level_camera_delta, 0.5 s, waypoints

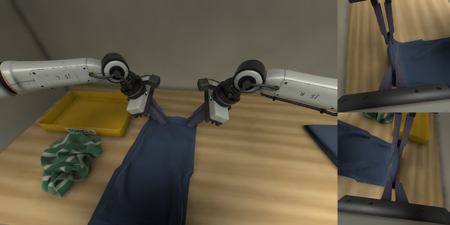R 87 388 339, -39 89 23, 12 -20 97, 10. L -24 387 352, 44 89 12, -13 20 -97, 11. Base. Head 6 45. Camera 1314, 0 70 71, 100 0 0

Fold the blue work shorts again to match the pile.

R500500500500500500496 L500500500501500499495 B422500501
